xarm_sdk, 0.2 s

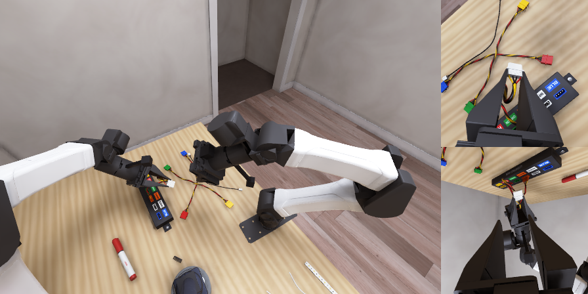R 218 -136 979, 50 62 -61, -84 51 -17, 38. L 283 -38 916, -26 -64 -72, -71 64 -31, 20. Camera -90 -37 1444, 60 -31 -74, -47 -88 0
right.set_servo_cartesian([217.8, -135.5, 979.3, -164.3, 50.9, -109.1])
right.set_gripper_position(430)
left.set_servo_cartesian([282.8, -37.7, 915.5, -156.5, -38.2, -147.1])
left.set_gripper_position(224)

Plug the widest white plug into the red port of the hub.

right.set_servo_cartesian([213.9, -146.1, 984.2, -164.1, 50.9, -109.1])
left.set_servo_cartesian([294.8, -28.8, 913.7, -151.7, -33.2, -155.1])
left.set_gripper_position(110)
